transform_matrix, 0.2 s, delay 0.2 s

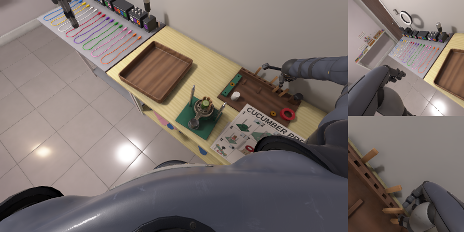R 462 -704 90, -25 -24 -94, 69 -72 0, 7, tips 15 31 124, 15 63 125, 6 44 75, -10 40 66, -21 39 59. L 560 169 525, 1 0 -100, -97 -26 -1, 96, tips 15 12 123, 21 -106 124, 4 -106 125, -13 -107 122, -28 -104 102. Base. Head -12 66. Camera 108 -13 753, 40 -8 -91, -21 -98 0
right matrix: 0.680 0.690 -0.248 0.462 0.648 -0.724 -0.235 -0.704 -0.342 -0.001 -0.940 0.090; gripper: 0.007; thumb: 0.015 0.031 0.124; index: 0.015 0.063 0.125; middle: 0.006 0.044 0.075; ring: -0.010 0.040 0.066; little: -0.021 0.039 0.059
left matrix: 0.260 -0.966 0.005 0.560 -0.966 -0.260 0.000 0.169 0.002 -0.005 -1.000 0.525; gripper: 0.096; thumb: 0.015 0.012 0.123; index: 0.021 -0.106 0.124; middle: 0.004 -0.106 0.125; ring: -0.013 -0.107 0.122; little: -0.028 -0.104 0.102
base: 0.000 0.000 0.000
head: -0.210 1.153

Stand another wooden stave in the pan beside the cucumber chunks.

right matrix: 0.680 0.690 -0.248 0.462 0.648 -0.724 -0.236 -0.703 -0.343 0.000 -0.939 0.085; gripper: 0.006; thumb: 0.015 0.032 0.124; index: 0.015 0.061 0.125
left matrix: 0.260 -0.966 0.005 0.560 -0.966 -0.260 -0.001 0.170 0.002 -0.005 -1.000 0.524
